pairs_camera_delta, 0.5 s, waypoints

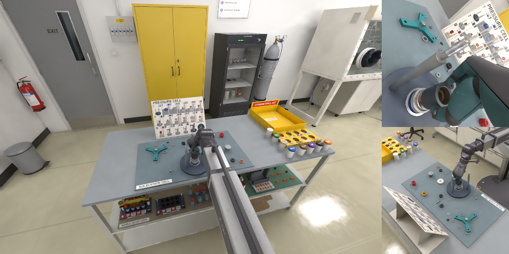R 20 148 907, 15 75 65, -58 -46 67, 20, tips 17 15 122, 16 68 123, 7 32 70, -8 29 64, -17 31 56. Base. Camera 757, 0 -82 -57

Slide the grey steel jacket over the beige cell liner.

position x=+0 y=+10 z=+6 grip=-16 thumb thumb_x=+1 thumb_y=+18 thumb_z=-4 index index_x=+2 index_y=-18 index_z=-4 middle middle_x=+0 middle_y=+0 middle_z=+0 ring ring_x=-1 ring_y=+0 ring_z=-1 little little_x=+0 little_y=+0 little_z=+1
